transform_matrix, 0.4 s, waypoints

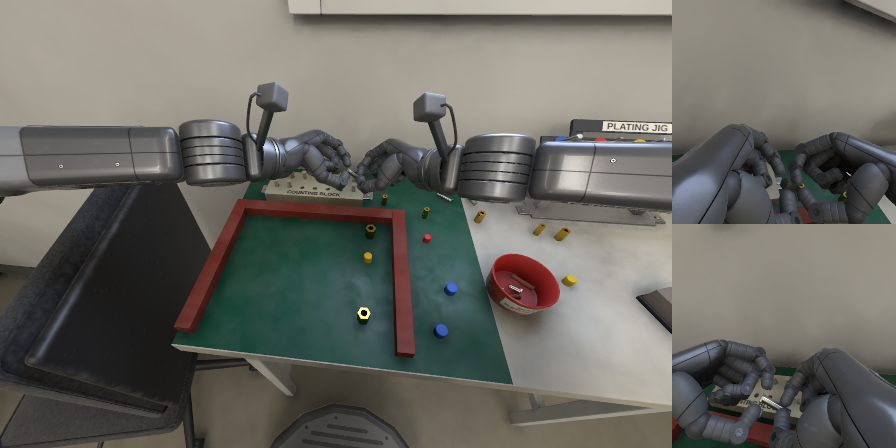R 522 23 103, 0 77 -64, 100 1 0, 0, tips 18 36 106, 19 53 108, 7 45 63, -10 43 56, -22 41 51. L 522 34 116, 4 -79 -61, -100 -3 -2, 9, tips 18 -30 106, 18 -63 108, 6 -43 74, -10 -40 66, -21 -39 60. Base. Camera 161 11 407, 64 9 -76, 12 -99 -2
right matrix: -0.004 1.000 -0.004 0.522 0.643 0.005 0.766 0.023 0.766 0.000 -0.643 0.103; gripper: 0.000; thumb: 0.018 0.036 0.106; index: 0.019 0.053 0.108; middle: 0.007 0.045 0.063; ring: -0.010 0.043 0.056; little: -0.022 0.041 0.051
left matrix: -0.001 -0.999 0.038 0.522 -0.612 -0.029 -0.790 0.034 0.791 -0.024 -0.611 0.116; gripper: 0.009; thumb: 0.018 -0.030 0.106; index: 0.018 -0.063 0.108; middle: 0.006 -0.043 0.074; ring: -0.010 -0.040 0.066; little: -0.021 -0.039 0.060
base: 0.000 0.000 0.000

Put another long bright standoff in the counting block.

right matrix: -0.004 1.000 -0.004 0.521 0.643 0.006 0.766 0.023 0.766 0.000 -0.643 0.103; thumb: 0.019 0.041 0.104; index: 0.020 0.048 0.104; ring: -0.010 0.043 0.055; little: -0.021 0.041 0.051
left matrix: -0.001 -0.999 0.039 0.521 -0.614 -0.030 -0.789 0.029 0.789 -0.025 -0.613 0.112; gripper: 0.000; thumb: 0.018 -0.034 0.106; index: 0.019 -0.054 0.108; ring: -0.010 -0.041 0.066; little: -0.022 -0.040 0.059
